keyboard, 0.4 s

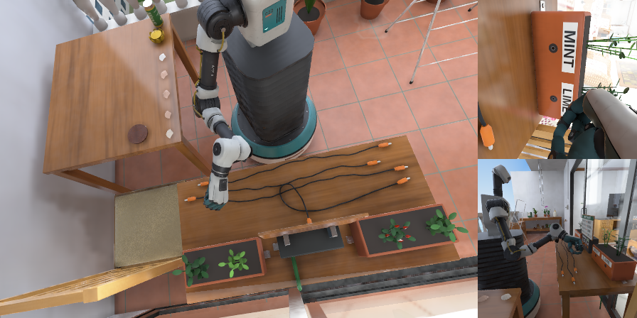R -269 913 161, -72 64 -28, 37 2 -93, 0, tips 17 41 106, 19 51 107, 6 44 71, -10 41 63, -21 40 57. Base. Camera 1020, -16 93 33, 99 17 0

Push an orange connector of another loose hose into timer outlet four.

> a8 f37 w8 k1 e9 z6 thumb -5 -36 19 index -7 35 18 middle 0 0 2 ring 0 0 2 little 0 0 2
